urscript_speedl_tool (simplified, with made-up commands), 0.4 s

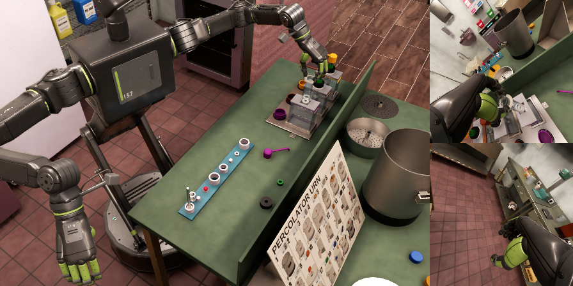R -280 801 385, 0 100 -1, 30 -1 -95, 50, tips 15 14 124, 21 79 125, 4 80 125, -12 80 122, -27 82 109. L 339 811 1101, 3 100 0, -84 3 55, 23, tips 16 -28 124, 24 -65 125, 7 -65 125, -10 -43 56, -21 -41 51. Base. Camera 1066, -1 73 69, 100 1 0

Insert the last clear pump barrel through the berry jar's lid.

right: speedl(in_tool([0.000, 0.000, 0.000, 0.00, 0.00, 0.00]), a=5)
right: rq_move(121)
right: set_thumb([0.000, 0.000, 0.000])
right: set_index([0.000, 0.000, 0.000])
right: set_middle([0.000, 0.000, 0.000])
right: set_ring([0.000, 0.000, 0.000])
right: set_little([0.000, 0.000, 0.000])
left: speedl(in_tool([0.001, 0.001, 0.019, 0.00, 0.00, 0.00]), a=5)
left: rq_move(235)
left: set_thumb([0.000, 0.000, 0.000])
left: set_index([0.000, 0.000, 0.000])
left: set_middle([0.000, 0.000, 0.000])
left: set_ring([0.000, 0.000, 0.000])
left: set_little([0.000, 0.000, 0.000])
set_base([0.000, 0.000, 0.000])
